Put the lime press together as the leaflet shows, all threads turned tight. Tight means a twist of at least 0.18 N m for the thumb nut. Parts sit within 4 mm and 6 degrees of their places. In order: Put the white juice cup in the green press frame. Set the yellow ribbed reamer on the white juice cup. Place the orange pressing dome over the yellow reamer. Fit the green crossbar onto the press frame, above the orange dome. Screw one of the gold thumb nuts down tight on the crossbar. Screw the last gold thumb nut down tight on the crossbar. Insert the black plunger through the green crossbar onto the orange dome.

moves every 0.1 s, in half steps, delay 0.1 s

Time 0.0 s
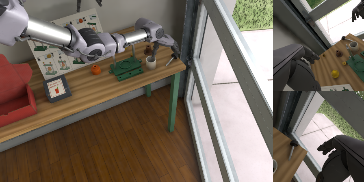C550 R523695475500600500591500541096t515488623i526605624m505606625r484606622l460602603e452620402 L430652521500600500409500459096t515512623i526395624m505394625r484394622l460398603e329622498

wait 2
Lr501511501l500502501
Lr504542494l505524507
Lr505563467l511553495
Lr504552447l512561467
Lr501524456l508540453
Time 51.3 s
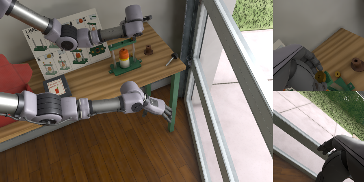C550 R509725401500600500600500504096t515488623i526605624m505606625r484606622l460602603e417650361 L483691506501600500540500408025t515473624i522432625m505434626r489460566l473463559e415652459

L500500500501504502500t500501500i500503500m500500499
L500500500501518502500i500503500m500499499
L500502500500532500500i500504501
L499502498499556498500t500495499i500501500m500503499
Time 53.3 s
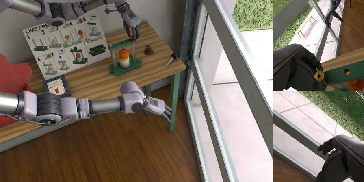C550 R509725401500600500600500504096t515488623i526605624m505606625r484606622l460602603e417650361 L482691506501600501447500585020t516470624i522435625m505436625r488458556l472461551e398644497

L501500502499600503500
L500500500499582503500
L499498498499558503500t499488496
L499498498501534502500t500494499i500503499m500504499
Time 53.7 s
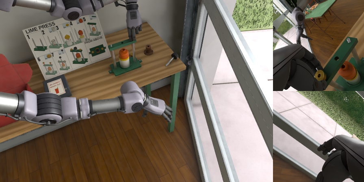C550 R509725401500600500600500504096t515488623i526605624m505606625r484606622l460602603e417650361 L483691506501600499504501600020t516470624i522434625m505436625r488457556l472460551e420632489

L499500498502516504500t501500500i500499500m500501500
Lt501500500m500499500
L499500498501502502500i500499500m500499500
L497500499t499500500i500499500m500499500
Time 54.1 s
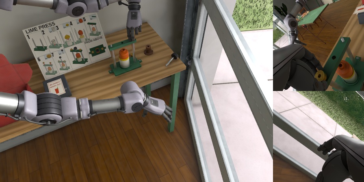C550 R509725401500600500600500504096t515488623i526605624m505606625r484606622l460602603e417650361 L483691506500600500511500599023t517472624i522433626m505435625r488457556l472460551e424628487

Lt499501500i500498500m500498500
Lt499504500i500496500m500495500
Lt500504499m500495499
Lm500497500r500501501l500500501
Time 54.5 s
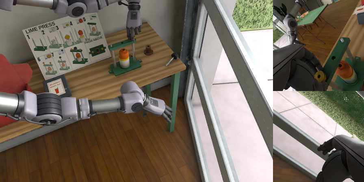C550 R509725401500600500600500504096t515488623i526605624m505606625r484606622l460602603e417650361 L482691506500600500512500599028t516474624i523430626m505431625r488457556l472460551e424629487

L500500500500496500500t499502500r500501505l500501504
L501500502500470500500r500501505l501502505
L501502502500440500500r500501505l501502506
L496502502500420500500r500501505l500501505
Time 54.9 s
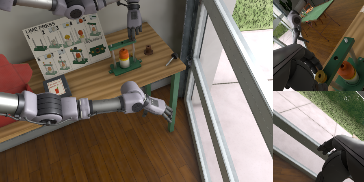C550 R509725401500600500600500504096t515488623i526605624m505606625r484606622l460602603e417650361 L483691506500600500490500599033t515477624i523429626m505429625r488459561l473462556e416636490

L497500499500406500500r500501505
L499500498499402498500l500500502
L498500496497398497500
L498500496497396499500
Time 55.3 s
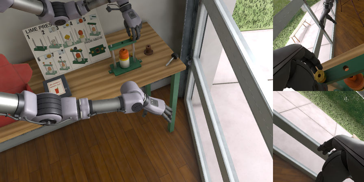C550 R509725401500600500600500504096t515488623i526605624m505606625r484606622l460602603e417650360 L482691506499600500426499567033t515477624i523429626m505429625r489460566l473462559e391647498

L501500497499398498500
L503500497501398497500
L501500497501396497500
L502500499501398497500
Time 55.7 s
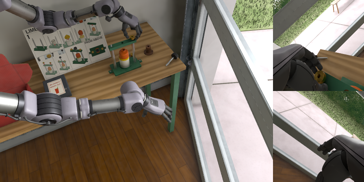C550 R509725401500600500600500504096t515488623i526605624m505606625r484606622l460602603e417650361 L482691505499600499400499497033t515477624i523429626m505429625r489460566l473462559e380656491

L502498499502398499500
L502498499500396500500
L502500499500398500500
L503500501503396501500
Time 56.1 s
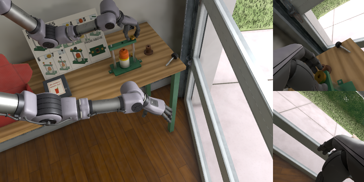C550 R509725401500600500600500504096t515488623i526605624m505606625r484606622l460602603e417650361 L482691505501600498430499429033t515477624i523429626m505429625r489460566l473462559e387663472

L503500501503396503500
L502500499502396504500
L502498499501398502500
L502498499503406501500t500498500i500503500m500503500
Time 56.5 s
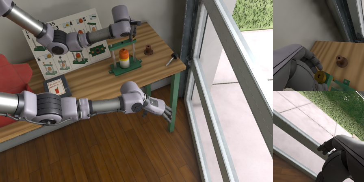C550 R509725401500600500600500504096t515488623i526605624m505606625r484606622l460602603e417650361 L483691506501600498499498400033t515477624i523429626m505429625r489460566l473462559e404659461

L500498500503424501500t500496500i499506500m500505500
L500498500501446502500t500496500m500505500
L501500502501468502500t500496500i499506500m500505500
L501500502501488502500t500496500i500501500m500505500
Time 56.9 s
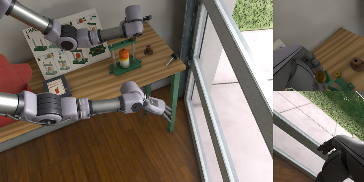C550 R509725401500600500600500504096t515488623i526605624m505606625r484606622l460602603e417650361 L483691506501600500541500409024t515473624i522434626m505434625r489460566l473462559e415652459

L499500498501500502500t500499500m500500499
L499500498500512500500t500495499i500504499m500502499
L500500500500526500500t501489497i499508498m500505498r500500497l500500498
L500500500500544500500m500507498
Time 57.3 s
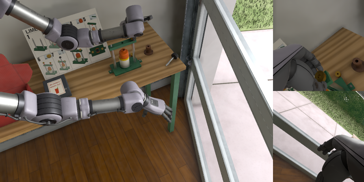C550 R509725401500600500600500504096t515488623i526605624m505606625r484606622l460602603e417650361 L483691506500600500534500406022t515472624i522435626m505435625r489460565l473462559e413653459

L500500500500570500500t501489497i499508498m500507498r500500497l500500497
L500500500500592500500t500489497i499508498r500500497
L497500499499598498500t501487497i499509498l500500498
L497500499499600498500t501485496m500507497r500500497l500500498
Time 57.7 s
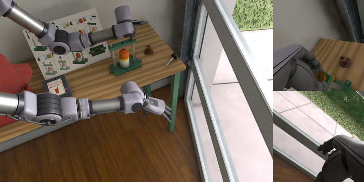C550 R509725400500600500600500504096t515488623i526605624m505606625r484606622l460602603e417650361 L483691506500600500473500404021t515471624i522436626m505436625r489459561l473462556e399662463

L498500501500600500500t501484495i499510497m500508497r500499497l500500498
L498502501500598500500l500500498
L498500501499598498500r500499497l500499498
L498500501497598499500l500499498
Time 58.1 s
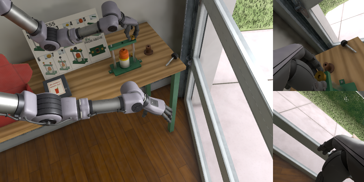C550 R509725400500600500600500504096t515488623i526605624m505606625r484606622l460602603e417650360 L483691506500600501414500448020t516471624i522436626m505436625r488458558l473462554e384662477

L498500501498598501500
L498500501498598501500r500499499l500499498
L498502501498600501500
L499500503497598499500
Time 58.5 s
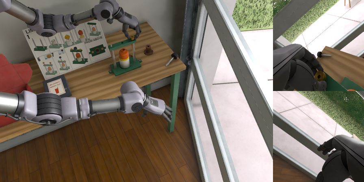C550 R509725401500600500600500504096t515488623i526605624m505606625r484606622l460602603e417650361 L482691505500600501402499520020t515471624i522436626m505436625r488458556l472461551e381654494

L499500503497598499500
L499500503498598501500
L500500504499600503500
L502500504499598503500
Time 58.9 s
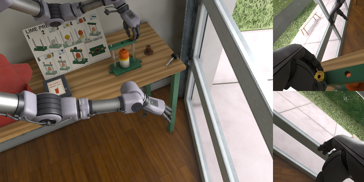C550 R509725400500600500600500504096t515488623i526605624m505606625r484606622l460602603e417650361 L482691506501600501440500580020t516471624i522436626m505436625r488457556l472461551e395645497

L502500504499602503500
L501500502499592503500
L500498500499568503500
L500498500501544502500t499491498i499507498m500505498l500499500
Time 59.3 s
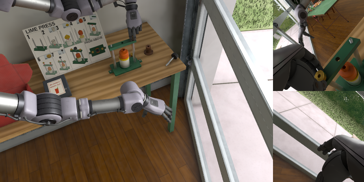C550 R509725400500600500600500504096t515488623i526605624m505606625r484606622l460602603e417650361 L483691506501600499501501600020t516470624i522435626m505436625r488457556l472461551e419633489

L500498500501522502500t500498500i500501500m500501500l500499500
L500498500501510502500t500501500i500499500m500499500l500501500
Ll500501500
Lt500501500i500499500m500499500
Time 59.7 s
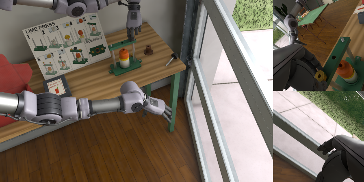C550 R509725401500600500600500504096t515488623i526605624m505606625r484606622l460602603e417650361 L483691506501600500511500599023t517472624i522433626m505434626r488457556l473461551e424628487

Lt500501500
Lt500504500i500496500m500496500
Lt499505500i501494499m500494499r500502504l500501503
Li500496499r500501505l500501505
L500500500500498500500t499502500m500498500r500500506l500502505
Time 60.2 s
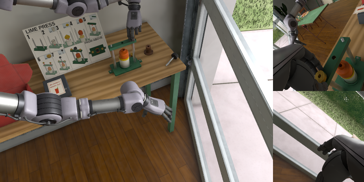C550 R509725401500600500600500504096t515488623i526605624m505606625r484606622l460602603e417650361 L483691506500600500511500599032t516476624i523429625m505430625r488459558l473462552e424628487

L500502500500474500500i500501500r500501506l500501505
L498502501500444500500l500500504
L494502502501426502500r500501503
L496500500500412500500
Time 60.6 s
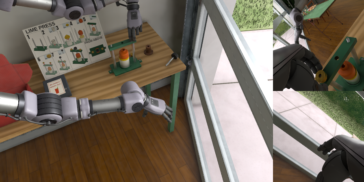C550 R509725401500600500600500504096t515488623i526605624m505606625r484606622l460602603e417650361 L483691506500600501484499599033t516477624i523429625m505429625r489460565l473463559e411639492

L499500498497400499500r500500501
L498500496497398499500
L498500496499398498500
L500500496499396498500
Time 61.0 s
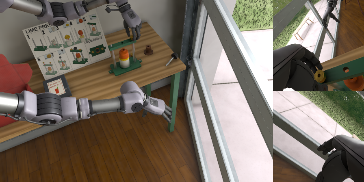C550 R509725401500600500600500504096t515488623i526605624m505606625r484606622l460602603e417650361 L482691506499600501423499563033t516477624i523429625m505429625r489460566l473462559e387649498

L501500497499398498500
L502500499501398497500
L502500499501396497500
L502500499502396499500
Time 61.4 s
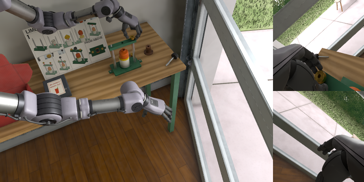C550 R509725401500600500600500504096t515488623i526605624m505606625r484606622l460602603e417650361 L482691506499600499400499502033t516477624i523429625m505429625r489460566l473462559e380656492

L502500499502396499500
L502500499502396499500
L500500500501396502500
L502500499501396502500
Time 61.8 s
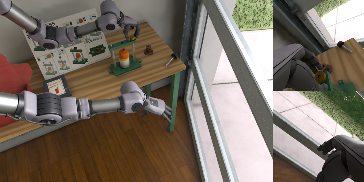C550 R509725400500600500600500504096t515488623i526605624m505606625r484606622l460602603e417650361 L483691506501600499427500432033t516477624i523429625m505429625r489460566l473462559e387663473

L502498499503396501500
L502498499502398504500
L502498499502402504500t499499500i500502500m500502500
L503498501503418501500t499496500i500504500m500505500
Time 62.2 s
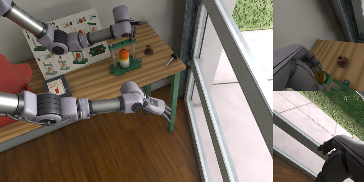C550 R509725400500600500600500504096t515488623i526605624m505606625r484606622l460602603e417650361 L483691505500600499504499400033t516477624i523429625m505429625r489460566l473462559e408657460

L500500500501442502500i500504500m500505500
L498500501501464502500t500496500i500504500m500505500
L498498501501484502500t500496500i500504500m500505500
L500500500500498500500i500505500m500501500
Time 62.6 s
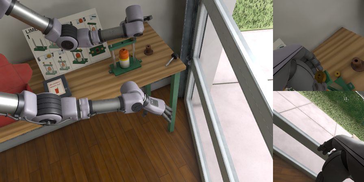C550 R509725401500600500600500504096t515488623i526605624m505606625r484606622l460602603e417650361 L483691506500600500542500409025t515473624i522434625m505434626r489460566l473462559e415652459

L500500500500508500500t500501500i500501500m500501499
L499500498500522500500t501494499i500503499m500504498r500500499l500500499
L499500498500540500500t501487496i500506498m500507497r500500497l500500497
L500502500500566500500t501483495i499508497m500509497
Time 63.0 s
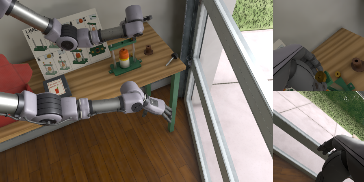C550 R509725401500600500600500504096t515488623i526605624m505606625r484606622l460602603e417650361 L483691506500600500531500405023t515472624i522434625m505435625r489460565l473462559e411655459

L500502500500588500500r500500497
L500500500500596500500i499509498m500509497r500500497l500500498
L500500500499600498500l500500498
L498500501499600498500r500500497l500500498
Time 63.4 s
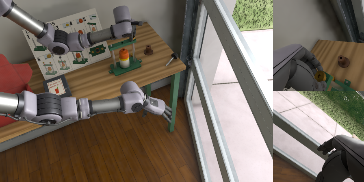C550 R509725400500600500600500504096t515488623i526605624m505606625r484606622l460602603e417650361 L483691506500600500468500405020t515471624i522435625m505436625r489460561l473462556e395663465

L497500499500600500500r500499497l500499498
L500500500500598500500
L498500501497598499500r500499498l500499498
L498500501497600499500
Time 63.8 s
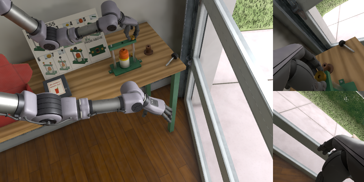C550 R509725401500600500600500504096t515488623i526605624m505606625r484606622l460602603e417650361 L483691506499600501412500453020t515471624i522436625m505436625r488459558l473461553e382661481

L498500501497598499500r500499498l500499498
L498502501498598501500
L498502501498598501500
L499500503498598501500
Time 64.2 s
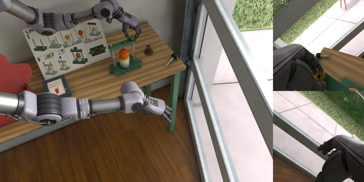C550 R509725401500600500600500504096t515488623i526605624m505606625r484606622l460602603e417650361 L482691506500600501403500525020t515471624i522436625m505436625r488458556l472460551e382652496

L499500503498598501500
L499500503498598501500
L499500503498598501500
L502502504501600502500
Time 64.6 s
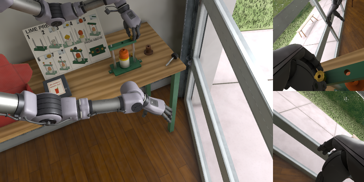C550 R509725401500600500600500504096t515488623i526605624m505606625r484606622l460602603e416650361 L482691506501600500438500578020t515471624i522436625m505436625r488458556l472460551e394646497

L501500502501596502500
L500498500499574503500
L498500501499548503500t500489497i499507498m500506498
L497500499502526504500t500497499i500502499m500502499
